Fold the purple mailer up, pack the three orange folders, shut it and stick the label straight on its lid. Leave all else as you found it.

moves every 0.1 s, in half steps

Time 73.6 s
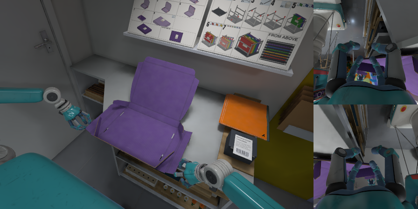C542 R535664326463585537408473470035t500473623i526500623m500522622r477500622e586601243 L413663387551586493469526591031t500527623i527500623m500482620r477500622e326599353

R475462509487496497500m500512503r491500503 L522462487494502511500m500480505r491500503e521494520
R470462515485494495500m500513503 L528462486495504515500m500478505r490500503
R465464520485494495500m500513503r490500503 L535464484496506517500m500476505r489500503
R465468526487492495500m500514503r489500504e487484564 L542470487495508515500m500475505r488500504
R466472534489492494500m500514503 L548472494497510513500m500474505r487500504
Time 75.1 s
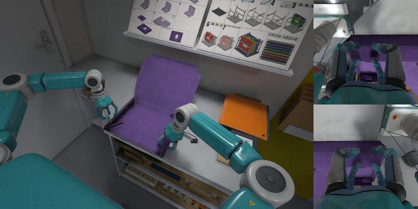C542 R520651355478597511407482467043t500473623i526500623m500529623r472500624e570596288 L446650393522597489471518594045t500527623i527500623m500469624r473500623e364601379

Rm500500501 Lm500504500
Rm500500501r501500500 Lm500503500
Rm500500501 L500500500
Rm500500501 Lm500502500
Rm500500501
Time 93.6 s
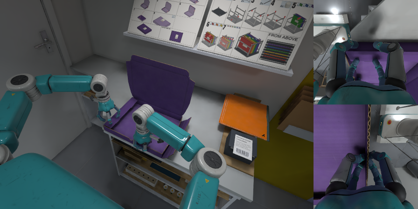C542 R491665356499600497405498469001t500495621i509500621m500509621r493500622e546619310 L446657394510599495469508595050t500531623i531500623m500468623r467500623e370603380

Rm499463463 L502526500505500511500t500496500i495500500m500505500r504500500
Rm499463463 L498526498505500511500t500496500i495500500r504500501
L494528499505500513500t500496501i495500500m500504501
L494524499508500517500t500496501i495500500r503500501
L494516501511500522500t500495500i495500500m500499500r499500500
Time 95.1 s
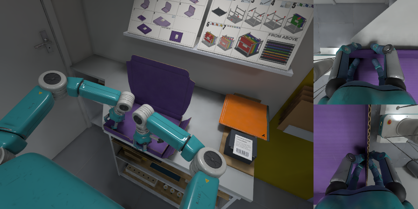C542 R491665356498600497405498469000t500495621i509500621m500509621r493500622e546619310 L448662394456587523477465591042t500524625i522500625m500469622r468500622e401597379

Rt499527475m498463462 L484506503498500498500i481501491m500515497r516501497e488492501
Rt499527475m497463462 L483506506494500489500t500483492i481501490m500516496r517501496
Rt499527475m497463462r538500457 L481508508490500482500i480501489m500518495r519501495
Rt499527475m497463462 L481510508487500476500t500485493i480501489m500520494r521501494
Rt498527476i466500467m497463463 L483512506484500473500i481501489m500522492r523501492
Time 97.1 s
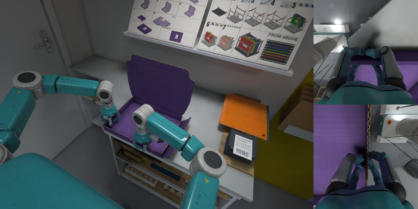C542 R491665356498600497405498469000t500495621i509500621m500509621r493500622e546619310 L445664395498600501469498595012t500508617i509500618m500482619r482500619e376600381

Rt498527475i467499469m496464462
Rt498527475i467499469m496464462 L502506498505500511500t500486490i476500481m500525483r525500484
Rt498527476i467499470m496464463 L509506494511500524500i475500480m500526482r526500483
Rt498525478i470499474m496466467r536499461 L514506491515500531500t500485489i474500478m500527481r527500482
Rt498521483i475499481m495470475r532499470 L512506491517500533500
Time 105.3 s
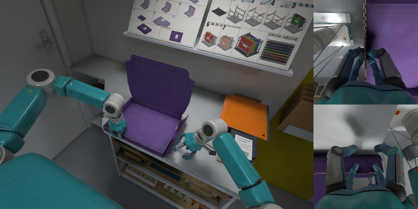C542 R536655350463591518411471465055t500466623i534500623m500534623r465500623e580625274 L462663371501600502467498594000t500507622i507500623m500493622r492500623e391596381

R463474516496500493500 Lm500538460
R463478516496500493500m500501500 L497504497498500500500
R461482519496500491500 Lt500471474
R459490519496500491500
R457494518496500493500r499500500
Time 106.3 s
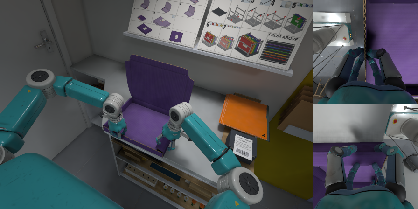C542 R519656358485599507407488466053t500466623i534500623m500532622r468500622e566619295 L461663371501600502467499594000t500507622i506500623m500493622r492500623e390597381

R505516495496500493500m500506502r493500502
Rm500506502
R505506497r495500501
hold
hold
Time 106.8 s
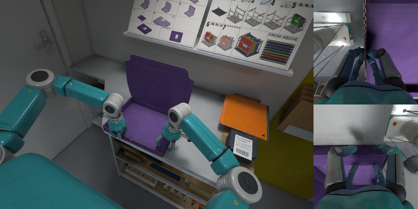C542 R519657358487599507406489467057t500466623i534500623m500536624r463500623e566619295 L461663371501600502467499594000t500507622i506500623m500493622r492500623e390597381

R502504498500500498500
R502506498t500504500i496500500m500497500r503500500
R500514500497498495500t500505500m500494500r505500500
R500522500496498491500t500505500i496500500
R500524502495498489500t500505500i496500500m500494499r506500499
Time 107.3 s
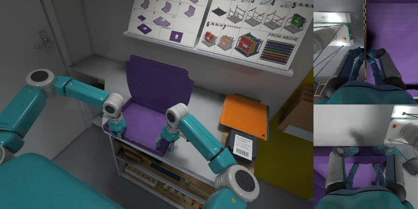C542 R519659358490599505406493466050t500470623i531500623m500534624r465500624e565619297 L461663371501600502467499594000t500507622i506500623m500493622r492500623e390597381

R500524500493500487500t500505500i496500500m500494499r506500499
R500526500493500487500t500505500i496500500m500494500r505500500
R503526497495500489500t500505500i496500500
R505522497493500485500t500499500i496500500r504500500e488494511
R503514497489500480500i496500500m500501500r499500500
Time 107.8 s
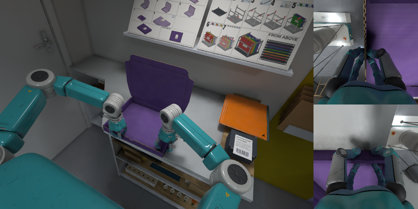C542 R519663359502600499406502466043t500475623i525500623m500531624r469500623e561618300 L462663371501600502467499594000t500507622i506500623m500493622r492500623e390597381

R500508498486500472500t500498500i496500501m500501500
R500506498483500467500t500507498i492500497m500490497r509500498e456474534 Lt500471475i459501456m500538459r541501455
R498506498482500465500t500509497i491500496m500488496r511500497e450464535
R498504500484500467500t500507498m500489498r510500498e448466534
R496502501485500469500t500506498i491500496m500490498r511500497e445466530
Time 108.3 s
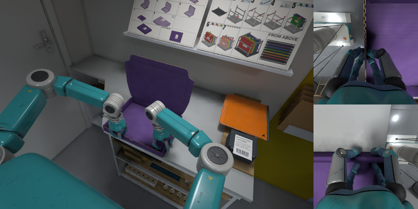C542 R519664359530594486410524464040t500475623i525500623m500528622r470500622e549610309 L462663371501600502467499594000t500507622i506500623m500493622r492500623e390597381

R496502499485500469500t500508497i489500496r512500498e444470527
R498502498485500470500t500511496i487500495m500490498r513500498e444474525
R500504498486500474500t500514494i485500493m500489497r515500497e447478522
R503506497490500482500t500515494i483499492m500488497r516499497
R505506497494498491500t500517493i482499491m500487497r517499497e485494505
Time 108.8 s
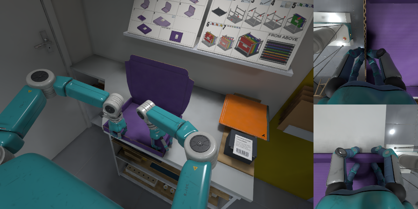C542 R518663359545587479414535463042t500472624i525500624m500528622r469500621e538603314 L462663371501600502467499594000t500507622i506500623m500493622r492500623e390597381

R507504494498498502500t500517493i481499491m501486497r518499497e505484495
R511506494505500511500t500517492i480499490m501485495r520499495e526488486
R513508493509500521500t500516493i480498490m501483494r521498494e544498478
R514510491510498526500t500515494i480498490m501481493r522498493
R510510492512498528500t500512495i481498491m501481493r524498491
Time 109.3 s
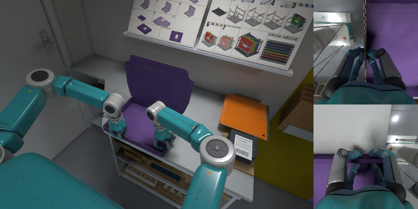C542 R520664358526596488409520465030t500482620i518500620m500526621r471500622e548600308 L462663371501600502467499594000t500507622i506500623m500493622r492500623e390596381

R507510492513500530500i484498492m500479492r525498490
R507512492513500532500t500509496i485499493m500478491r527499488
R505512493513500530500t500508496i486499493m500477490r527499487
R501508494508498519500i486499493m500477489r527499486 Li460501456m499538459r541501454
R501506496501498506500t500507496i486499493m500476488r528499485
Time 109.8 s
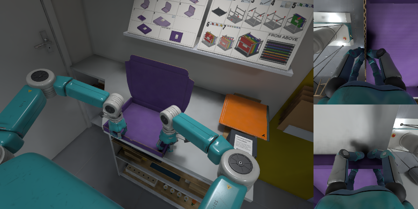C542 R521665358503600499406502467024t500486618i514500619m500523621r475500622e561604300 L462663371501600501467499594000t500507622i506500623m500493622r492500623e390596381

R499506496t500507496i485500492m499475487r529500484
Rt500508496m499474487r529500483
Ri483500491m499474486r530500482
Rt500509495i483500490m499473485r531500481 Li460501456m499538459r541501454
Rt500510495i482500490m499473485r532500480 Lt500471476i460501456m499538459r541501454
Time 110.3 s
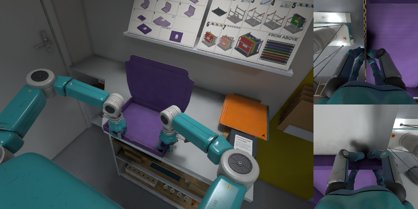C542 R521665358503600498406503467018t500487618i513500618m500519620r479500621e561604300 L462663371501600502467499594000t500507622i506500623m500493622r492500623e390596381

Ri481500489m499475485r530500480 Li460501456m499538459r541501454
Rt500510494m499478486 Li460501457r541501454
Rt500511493i479500486m500479486r520500487 Li460501457r541501454
R496502499500500500500t500512492i479500485m500478485r521500485 Li460501456m499538459r541501453
R490502502493500487500i478500484m500477484r522500485 Li460501456m499538459r541501453
R483502506488500474500t500513491i477500483m500476483r523500483 Li460501456m499538459r541501453
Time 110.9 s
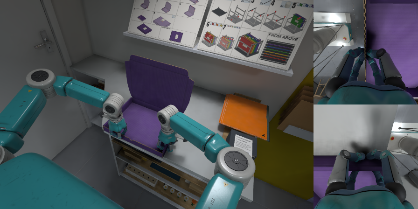C542 R521666358511599495406508466013t500489618i512500618m500515618r485500618e558604302 L461663371501600502467499594000t500507622i506500623m500493622r492500623e390596381

R479502507485500469500t500514490i476500482m500476482r524500483 Li460501456m499538459r541501453
R479502507485500469500t500515489i475500481m500475481r525500482e432488544 Li460501456m499538459r541501453
R483496506485500469500t500517488i474500479 Li460501456m499538459r541501453
R484490503485500469500t500518487i472500477m500474480r526500481 Li460501456m499538459r541501453
R486488501485500470500t500519485i471500475m500473479r527500480 Li460501456m499538459r541501453
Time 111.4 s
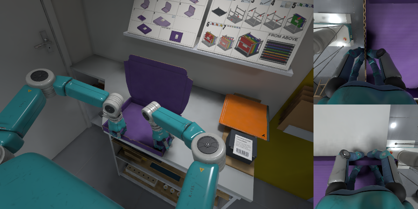C542 R520665359538591482412530464015t500486620i514500620m500514618r485500618e543601311 L461662372500600502467498594000t500507622i507500623m500493622r492500623e390596381

R490488500486500472500t500521483i469500472m500472478r528500479e440494525 L505504495i459502456m499538459r541501453
R493494497489498480500t500522482i468500470e456488516 Li459502456m499538459r541501453
R495498497494498491500 Li459502456m499538459r541501453
R499498496500498502500m500473480r527500481e502490498 Lt500470473i459500454r540500456
R501500494505498511500
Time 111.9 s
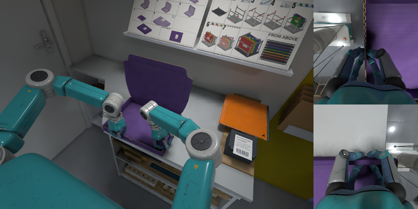C542 R520664359541589480413532464015t500486620i513500620m500515617r485500617e539598313 L461662372500600502467499594000t500507622i507500623m500493622r492500623e390596381

R505500493510498518500
R507502494511498524500
R507500496512500528500t500520485i470500472m500472479
R505500497514502528500
R503502497515502530500
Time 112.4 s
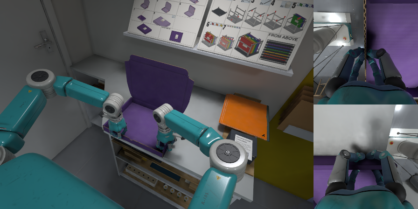C542 R521666358514599493407510466012t500489617i511500618m500514618r485500618e554599304 L462663371501600502467499594000t500507622i506500623m500493622r492500623e390597381

R502502498514500528500t500518487i472500475m500472477r527500480
R500500498510500516500
Rt500516488m500471476
R498500500500502500500
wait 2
Rt500508495i484500489m500483489r516500491 L499500496t500483489i474500481m500524482r525500482
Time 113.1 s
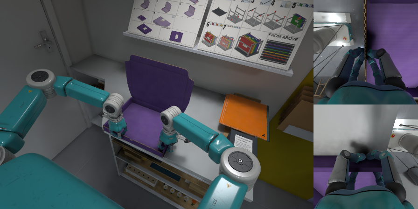C542 R521666358503600498406502466011t500490617i511500617m500514619r485500618e560602300 L462663371501600502467499594000t500507622i506500623m500493622r492500623e390597381

R496498501502502502500t500501500i499500500m500499500r501500500 L501496496498500500500t500501500i499500500m500501500r501500500
Rt500499500i501500500m500501500r499500500 L501494496t500501500i501500500m500499500r499500500
R494498501t500498500i502500500m500503500r497500500 L501492496498500500500t500502500i502500500m500497500r497500500
R494496501500500502500t500497499i503500500m500504500r495500500 L502492498t500502499i503500499m500497499r496500499
R496496499501500504500t500490502i512500503m500510502r488500503 Lt500507499i509500498m500492499r492500499
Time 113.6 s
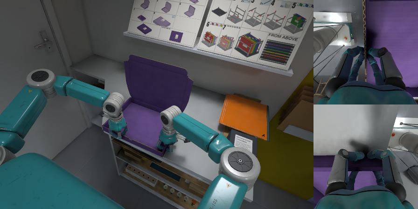C542 R520666358501600499406501466019t500485618i515500618m500518619r483500618e560602300 L462662371500600500467500594008t500511623i511500624m500489622r488500623e391597381

R498496498t500481504i520500504m500518503r480500504 Lt500518499i519500498m500482499r482500499
R500492500502500502500t500477505i524500504m500520503r477500505 L500494498t500517500i517500499m500484500r485500500
R500478500t500485504i515500503m500513503r475500505 L498476500t500510501i511500501m500489501
R502462500t500495501i506500501m500504501r476500504 L500454502r496500501
R500450500t500501500r488500501 L500442500
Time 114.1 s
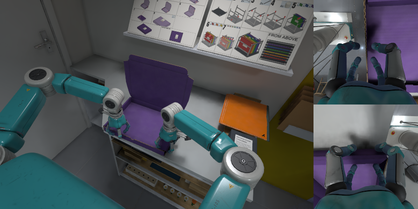C542 R520661358500600500406500466059t500464623i536500623m500536623r457500623e561600299 L462657371500600500467500594040t500527623i527500623m500474623r473500623e390594380

R506452499i498500500m500498500r499500500 L500446498
R531470512i501500500m500501500r502500500 L500466498
R552490521i501500500m500501500r511500500
R538508514t500509498i486500497m500485497r514500498 L500498500
R513518503t500520493i470500489m500469488r529500492
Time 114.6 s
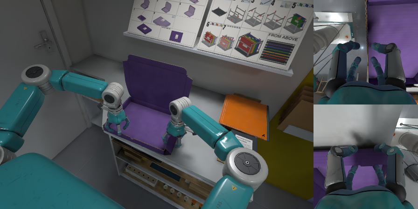C542 R528656362500600500406499466048t500470622i530500622m500531622r464500623e562598298 L462650371500600500467500594040t500527623i527500623m500474623r473500623e390591379

R502520498t500526489i463500482m500462481r534500486
R500518498t500492503i510500503m500510503r497500502
Rt500483506i519500506m500523507r490500504
R498508500t500480507i522500507m500528507r488500504
R497486497i515500503m500528505r490500502
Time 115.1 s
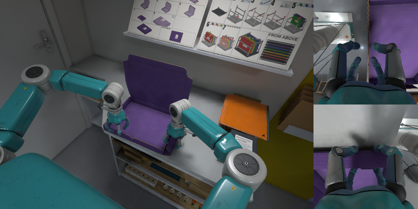C542 R528658362500600500406500466051t500467623i536500624m500531622r464500624e562600298 L462650371500600500467500594040t500527623i527500623m500474623r473500623e390591379

R497466497i503500500m500525504
R498466498i498500499m500512501r501500500
Ri496500499m500495500
Rm500489499r504500499
Rm500488499
